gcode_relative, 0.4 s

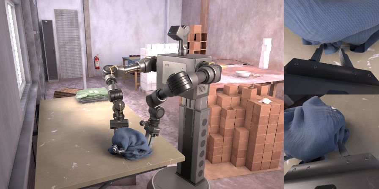R 593 12 845, 32 52 -79, 85 -53 0, 37. L 463 118 818, 25 -7 -97, -28 -96 0, 51. Base. Camera 1244 1032 1467, -60 -75 -27, -78 63 0

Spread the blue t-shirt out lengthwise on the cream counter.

T1 G91 G1 X-14.6 Y9.0 Z-8.2
T2 G91 G1 X0.2 Y0.0 Z-1.6
